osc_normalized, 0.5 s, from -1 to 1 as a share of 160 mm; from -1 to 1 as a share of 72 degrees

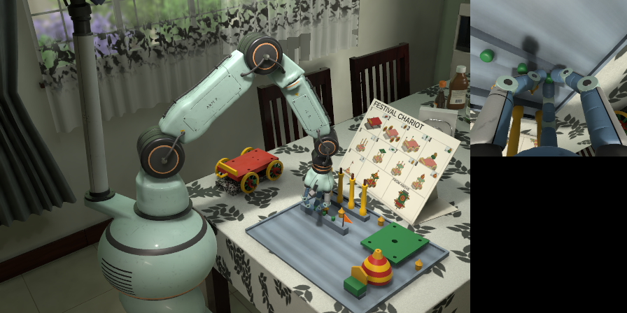R 364 -277 49, 3 14 -99, 32 94 14, 8, tips 0 -12 147, 11 6 147, -11 6 148. Base. Camera -853 -871 961, 71 53 -47, 57 -82 -6

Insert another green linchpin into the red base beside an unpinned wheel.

[0.001, -0.001, 0.151, 0.000, 0.000, 0.000, 1.00, 0.000, 0.011, -0.004, -0.013, -0.006, -0.008, 0.013, -0.007, -0.008, 0.000, 0.000, 0.000]
